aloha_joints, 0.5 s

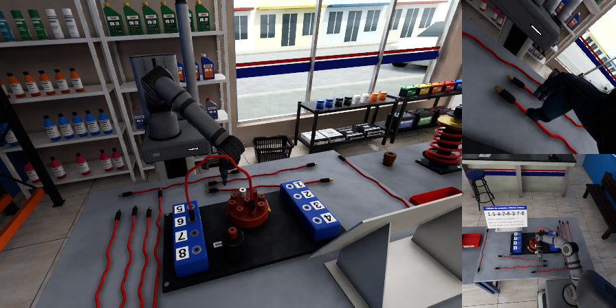R joints -4 60 33 77 -6 83 -136, 386 202 57, -5 -6 -100, -98 17 4, 28, tips 12 19 104, 17 59 105, 4 60 105. Torso joints 572. Base. Camera 1049 84 531, -85 19 -48, 25 97 -5
[-0.062, 1.042, 0.573, 1.341, -0.109, 1.447, -2.368, 0.35, 0.012, 0.019, 0.104, 0.017, 0.059, 0.105, 0.004, 0.060, 0.105, 0.572, 0.000, 0.000, 0.000]

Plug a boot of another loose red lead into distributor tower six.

[-0.104, 1.050, 0.538, 1.324, -0.117, 1.469, -2.373, 0.35, 0.012, 0.019, 0.104, 0.017, 0.060, 0.105, 0.004, 0.060, 0.105, 0.573, 0.000, 0.000, 0.000]
